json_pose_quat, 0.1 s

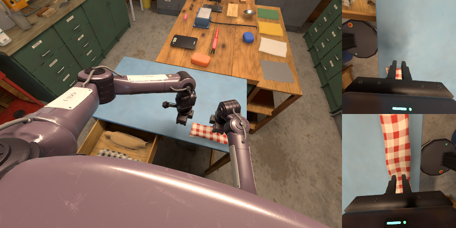R 480 -119 957, 7 1 -100, -100 0 -7, 15. L 480 51 957, 7 0 -100, 100 0 7, 13. Base. Camera 122 16 1618, 50 14 -86, 27 -96 0
{"right": {"position": [0.480, -0.119, 0.957], "rotation": [0.028, -0.706, 0.707, -0.022], "gripper": 0.015}, "left": {"position": [0.480, 0.051, 0.957], "rotation": [0.025, 0.708, 0.706, 0.025], "gripper": 0.013}, "base": [0.000, 0.000, 0.000]}

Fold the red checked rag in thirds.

{"right": {"position": [0.480, -0.118, 0.957]}, "left": {"position": [0.480, 0.052, 0.957], "rotation": [0.026, 0.708, 0.706, 0.024]}, "base": [0.005, -0.048, 0.000]}
